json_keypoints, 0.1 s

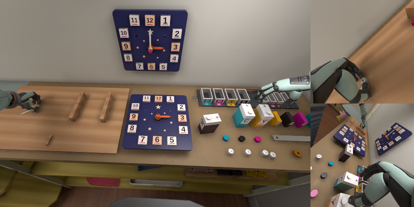R 470 -366 153, 0 0 -100, 40 92 0, 50, tips 12 8 104, 18 71 105, 3 71 105. L 519 556 7, 0 0 -100, -98 -19 0, 5, tips 14 -26 91, 15 -50 92, 5 -37 62. Base. Head 3 44. Camera 150 4 541, 61 4 -79, 5 -100 -1
{"right": {"points": [470.7, -365.9, 273.2, 456.2, -398.0, 153.3, 484.3, -334.0, 153.1], "thumb": [12.4, 8.1, 104.3], "index": [17.9, 70.5, 105.3], "middle": [3.2, 70.7, 105.2]}, "left": {"points": [519.0, 556.1, 127.0, 506.9, 553.7, 7.0, 531.1, 558.3, 7.0], "thumb": [14.1, -25.8, 91.2], "index": [15.3, -49.5, 92.2], "middle": [5.4, -36.6, 62.1]}, "base": [0.0, 0.0, 0.000], "head": [0.049, 0.766]}

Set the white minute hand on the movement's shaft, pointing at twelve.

{"right": {"points": [470.8, -365.9, 273.2, 456.3, -397.9, 153.3, 484.3, -334.1, 153.1], "thumb": [12.2, 7.9, 104.2], "index": [17.8, 70.0, 105.2], "middle": [3.2, 70.9, 105.3]}, "left": {"points": [519.1, 556.2, 126.8, 507.7, 554.0, 6.8, 530.5, 558.3, 6.8], "thumb": [15.1, -27.8, 89.2], "index": [16.3, -47.6, 90.2], "middle": [5.4, -36.6, 60.1]}, "base": [0.0, 0.1, 0.000], "head": [0.050, 0.765]}
